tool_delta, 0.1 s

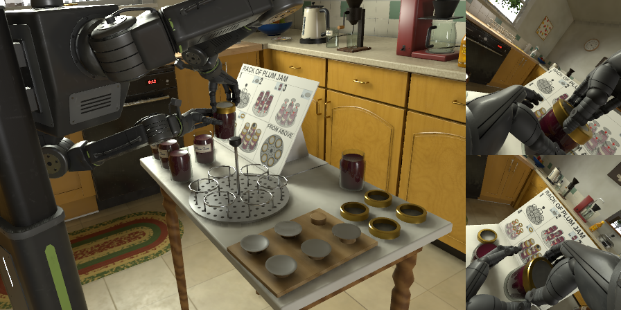R -52 318 1129, 0 100 0, 60 0 80, 59, tips 14 5 105, 17 76 105, 3 78 105, -11 73 103, -23 71 93. L -72 356 1141, 96 18 21, 21 2 -98, 81, tips 12 11 103, 18 -90 104, 3 -90 105, -11 -90 102, -23 -87 86. Base. Camera 532, -3 39 92, 100 7 0

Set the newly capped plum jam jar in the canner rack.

R423485503497502473485t498538491i499478498m502487499r502495499l499502499 L492501451500500500500t500499500i500500500m500500500r500500500l500500500 B500500500
